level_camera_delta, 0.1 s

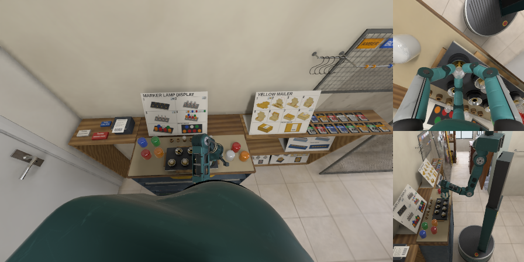R 89 728 301, 0 100 1, -99 0 -13, 18, tips 0 -16 152, 15 9 152, -16 9 151. Base. Head 25 55. Camera 801, 0 82 57, 100 0 0

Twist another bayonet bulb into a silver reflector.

R500497502499506500497t500499500i500500500m499500501 B500500500 E500500
